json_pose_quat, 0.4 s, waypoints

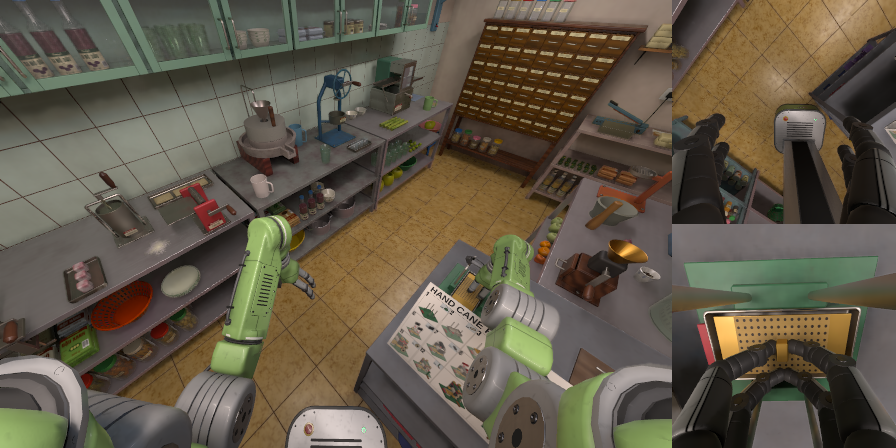R 523 -526 46, -1 0 -100, 69 -72 -1, 7, tips 18 -13 146, 18 10 145, -18 5 145, -18 -5 145. L 435 148 214, 0 0 -100, 0 -100 0, 126, tips 18 74 147, 18 -74 147, -18 -74 147, -18 74 147. Base. Camera 114 -1 836, 69 1 -72, 1 -100 0
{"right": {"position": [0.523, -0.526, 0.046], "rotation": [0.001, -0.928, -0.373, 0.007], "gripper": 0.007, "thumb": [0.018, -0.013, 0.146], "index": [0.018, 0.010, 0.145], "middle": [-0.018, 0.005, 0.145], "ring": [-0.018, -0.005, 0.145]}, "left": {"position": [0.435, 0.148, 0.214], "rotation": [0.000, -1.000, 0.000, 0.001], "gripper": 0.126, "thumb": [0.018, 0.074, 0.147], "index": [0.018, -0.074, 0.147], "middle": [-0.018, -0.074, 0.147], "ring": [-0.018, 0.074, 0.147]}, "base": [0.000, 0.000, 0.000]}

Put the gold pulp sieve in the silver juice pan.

{"right": {"position": [0.523, -0.526, 0.042], "rotation": [0.000, -0.928, -0.373, 0.007], "gripper": 0.004, "thumb": [0.018, -0.014, 0.146], "index": [0.018, 0.011, 0.145], "middle": [-0.018, 0.006, 0.145], "ring": [-0.018, -0.006, 0.145]}}
